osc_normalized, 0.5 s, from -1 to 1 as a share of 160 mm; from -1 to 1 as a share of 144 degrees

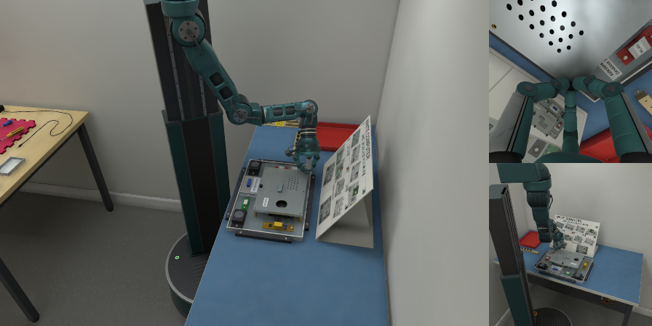R 187 376 69, 0 0 -100, -95 31 0, 8, tips 0 -11 151, 11 6 151, -11 6 151. Base. Camera 1258 -176 1043, -76 21 -62, 30 95 -5

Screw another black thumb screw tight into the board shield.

[0.002, 0.001, -0.002, -0.001, 0.001, -0.063, 0.83, 0.000, -0.070, 0.027, 0.082, 0.046, 0.044, -0.092, 0.052, 0.045, 0.000, 0.000, 0.000]
